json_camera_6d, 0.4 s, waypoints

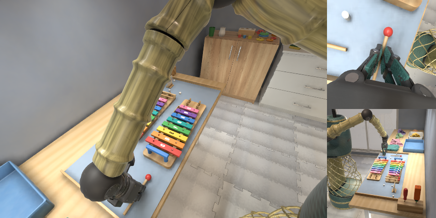R -91 285 518, 20 56 80, 86 30 -42, 9. Base. Camera 581, -5 -77 -64
{"arm": {"position": [-0.091, 0.285, 0.518], "rotation": [0.474, -0.775, 0.418, 0.856, 0.296, -0.423], "gripper": 0.009}, "base": [0.000, 0.000, 0.000]}

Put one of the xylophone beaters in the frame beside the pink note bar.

{"arm": {"position": [-0.088, 0.238, 0.491], "rotation": [0.445, -0.784, 0.432, 0.875, 0.277, -0.398], "gripper": 0.007}, "base": [0.000, 0.000, 0.000]}
